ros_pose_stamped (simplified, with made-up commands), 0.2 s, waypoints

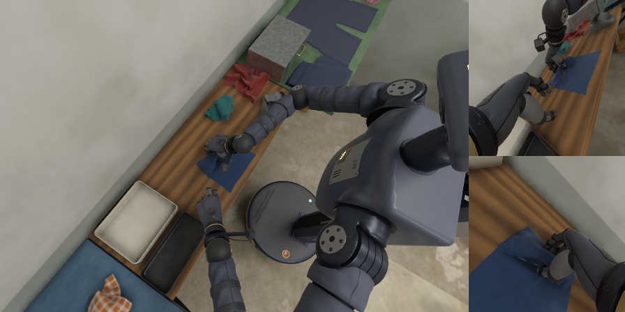R 515 59 19, 0 0 -100, 100 5 0, 40, tips 15 19 125, 21 75 125, 4 73 126, -12 68 122, -28 70 109. L 403 245 93, 24 -24 -94, -66 67 -34, 39, tips 15 -20 125, 24 -74 126, 6 -74 125, -10 -40 66, -21 -40 59. Base. Camera 311 347 876, 14 -35 -92, -85 -52 7
right_pose: {position: {x: 0.5154, y: 0.0587, z: 0.0187}, orientation: {x: -0.688, y: -0.726, z: -0.001, w: 0.000}}
right_gripper: {position: 0.0396}
right_thumb: {thumb_x: 0.0154, thumb_y: 0.0195, thumb_z: 0.1246}
right_index: {index_x: 0.0206, index_y: 0.0750, index_z: 0.1254}
right_middle: {middle_x: 0.0045, middle_y: 0.0732, middle_z: 0.1256}
right_ring: {ring_x: -0.0122, ring_y: 0.0683, ring_z: 0.1216}
right_little: {little_x: -0.0278, little_y: 0.0697, little_z: 0.1092}
left_pose: {position: {x: 0.4032, y: 0.2446, z: 0.0927}, orientation: {x: -0.375, y: 0.911, z: -0.160, w: 0.067}}
left_gripper: {position: 0.0391}
left_thumb: {thumb_x: 0.0147, thumb_y: -0.0200, thumb_z: 0.1248}
left_index: {index_x: 0.0237, index_y: -0.0738, index_z: 0.1257}
left_middle: {middle_x: 0.0062, middle_y: -0.0743, middle_z: 0.1253}
left_ring: {ring_x: -0.0099, ring_y: -0.0404, ring_z: 0.0656}
left_little: {little_x: -0.0211, little_y: -0.0396, little_z: 0.0594}
base: {forward: 0.0000, left: 0.0000, turn_left: 0.000}

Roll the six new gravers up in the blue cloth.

right_pose: {position: {x: 0.5092, y: 0.0573, z: 0.0187}, orientation: {x: -0.687, y: -0.727, z: -0.001, w: 0.000}}
right_gripper: {position: 0.0387}
right_thumb: {thumb_x: 0.0154, thumb_y: 0.0209, thumb_z: 0.1241}
right_index: {index_x: 0.0206, index_y: 0.0749, index_z: 0.1253}
right_middle: {middle_x: 0.0044, middle_y: 0.0734, middle_z: 0.1256}
right_ring: {ring_x: -0.0122, ring_y: 0.0686, ring_z: 0.1216}
right_little: {little_x: -0.0276, little_y: 0.0704, little_z: 0.1091}
left_pose: {position: {x: 0.4041, y: 0.2441, z: 0.0925}, orientation: {x: -0.375, y: 0.911, z: -0.159, w: 0.067}}
left_gripper: {position: 0.0382}
left_thumb: {thumb_x: 0.0149, thumb_y: -0.0206, thumb_z: 0.1248}
left_index: {index_x: 0.0237, index_y: -0.0730, index_z: 0.1257}
left_middle: {middle_x: 0.0062, middle_y: -0.0735, middle_z: 0.1253}
left_ring: {ring_x: -0.0100, ring_y: -0.0414, ring_z: 0.0640}
left_little: {little_x: -0.0216, little_y: -0.0397, little_z: 0.0589}
base: {forward: 0.0001, left: 0.0000, turn_left: 0.000}
